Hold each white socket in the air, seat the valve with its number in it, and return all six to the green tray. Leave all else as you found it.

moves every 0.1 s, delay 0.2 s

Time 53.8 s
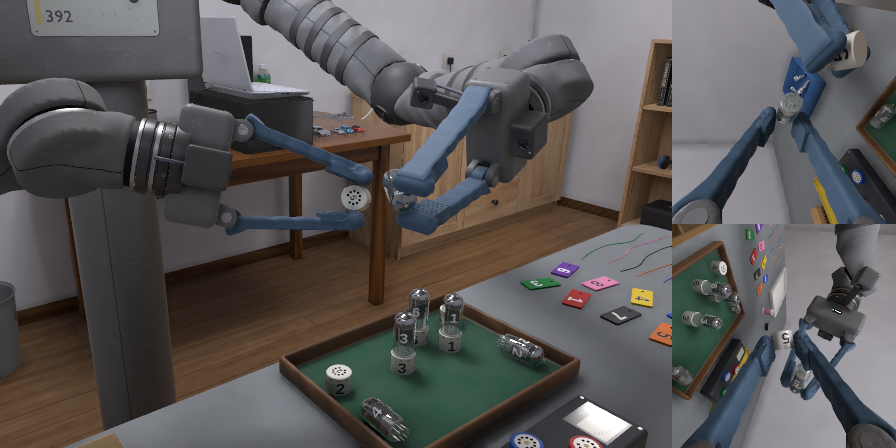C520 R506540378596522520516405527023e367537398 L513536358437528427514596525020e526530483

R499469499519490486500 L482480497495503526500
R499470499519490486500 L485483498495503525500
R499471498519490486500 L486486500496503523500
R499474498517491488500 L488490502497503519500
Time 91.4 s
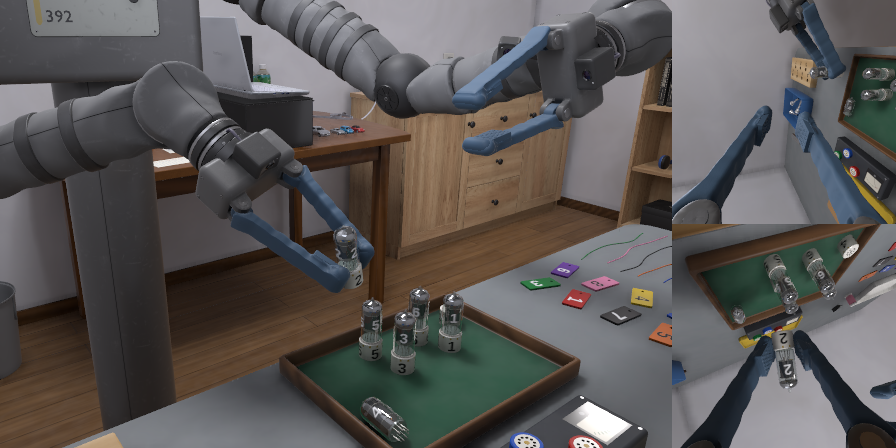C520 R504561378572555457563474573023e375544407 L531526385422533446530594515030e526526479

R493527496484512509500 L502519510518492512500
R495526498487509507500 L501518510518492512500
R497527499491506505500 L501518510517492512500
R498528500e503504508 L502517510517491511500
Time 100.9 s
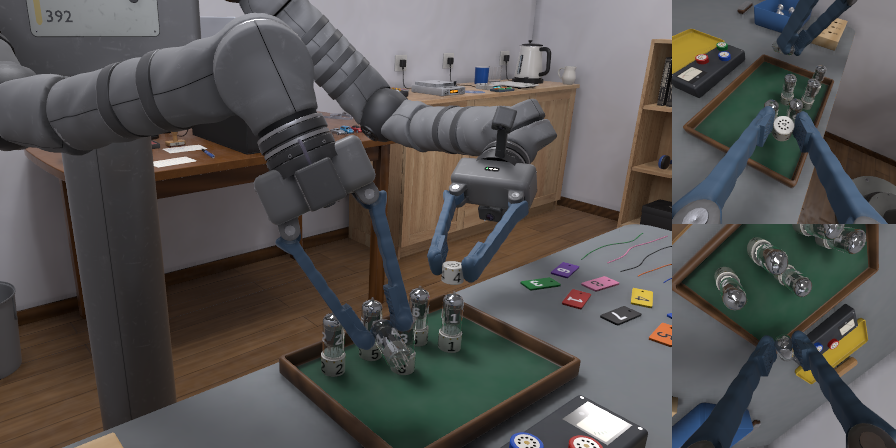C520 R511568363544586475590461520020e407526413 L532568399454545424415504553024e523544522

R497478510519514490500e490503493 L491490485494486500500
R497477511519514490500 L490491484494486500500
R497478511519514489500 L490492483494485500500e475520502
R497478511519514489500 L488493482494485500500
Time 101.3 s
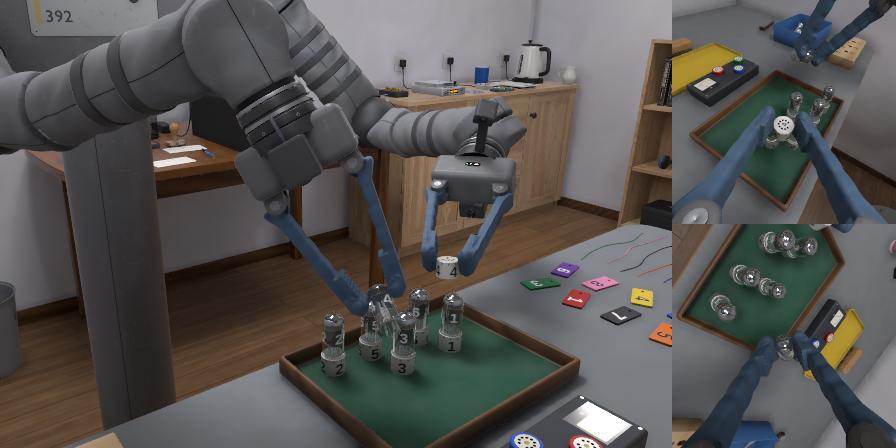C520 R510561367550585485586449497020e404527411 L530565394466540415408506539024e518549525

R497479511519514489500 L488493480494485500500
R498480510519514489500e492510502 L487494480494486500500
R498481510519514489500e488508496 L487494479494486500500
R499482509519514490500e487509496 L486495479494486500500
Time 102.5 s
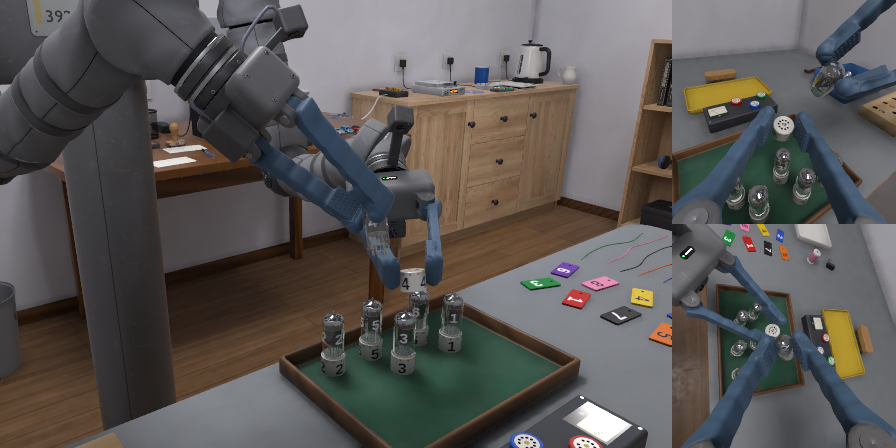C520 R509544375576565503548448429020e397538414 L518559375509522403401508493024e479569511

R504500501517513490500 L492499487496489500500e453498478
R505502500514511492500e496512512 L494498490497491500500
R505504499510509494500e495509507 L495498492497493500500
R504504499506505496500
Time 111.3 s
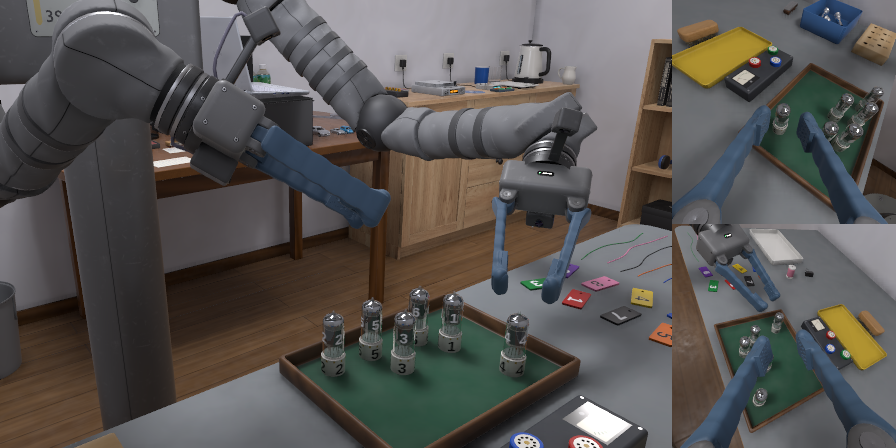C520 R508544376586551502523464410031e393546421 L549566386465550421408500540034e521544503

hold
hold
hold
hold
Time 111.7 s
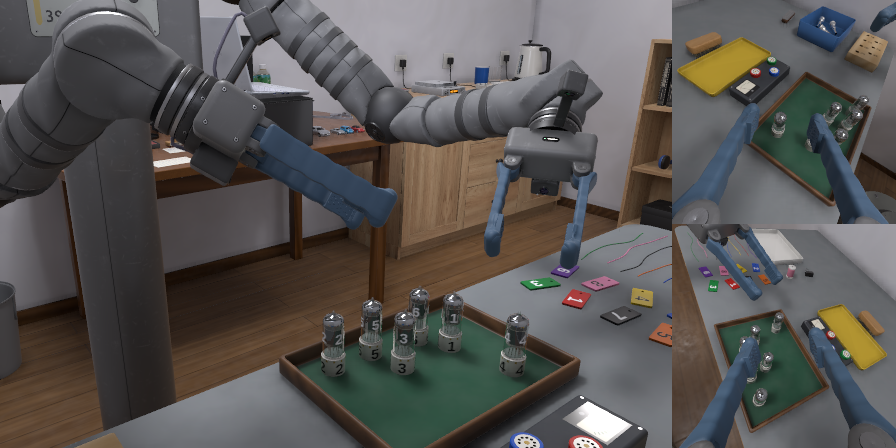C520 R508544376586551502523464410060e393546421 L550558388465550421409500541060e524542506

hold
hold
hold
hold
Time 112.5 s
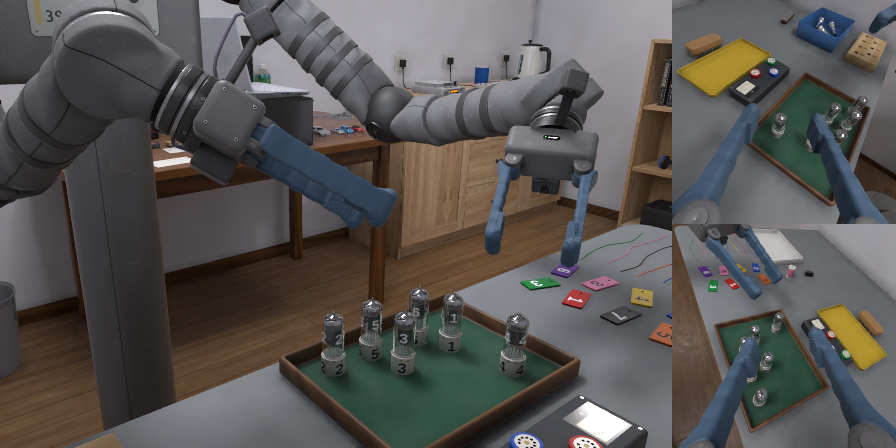C520 R508544376586551502523464410060e393546421 L550558388465550421409500541060e524542505

done
